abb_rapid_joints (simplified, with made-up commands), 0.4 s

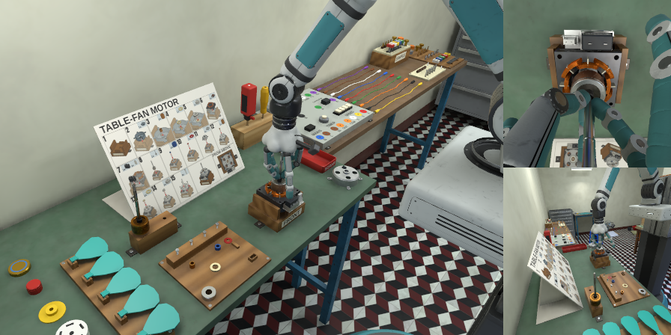R joints -13 36 114 -1 31 -22, 518 104 144, -2 -1 -100, 81 58 -2, 1, tips 0 -8 147, 89 -29 145, 6 7 147, -5 6 146, -89 -29 145. Torso joints 798. Base. Camera 4 819 761, 54 -62 -57, -74 -68 4
MoveAbsJ [-12.9,36.1,114.3,-0.8,30.8,-22.0], v10, fine, tool0;
g_MoveTo 1.3;
Set_thumb [0.0,-8.4,146.9];
Set_index [89.3,-29.3,145.2];
Set_middle [6.3,7.3,146.9];
Set_ring [-5.1,6.1,146.5];
Set_little [-89.2,-28.7,145.4];
Set_torso [798.4];
Set_base [0.0,0.0,0.0];

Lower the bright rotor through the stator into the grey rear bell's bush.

MoveAbsJ [-13.0,36.0,113.9,-0.7,31.3,-22.1], v10, fine, tool0;
g_MoveTo 17.5;
Set_thumb [2.0,14.6,130.9];
Set_index [89.2,-29.4,145.2];
Set_middle [-14.8,-15.6,123.0];
Set_ring [12.9,-6.8,131.6];
Set_little [-90.0,-28.9,145.2];
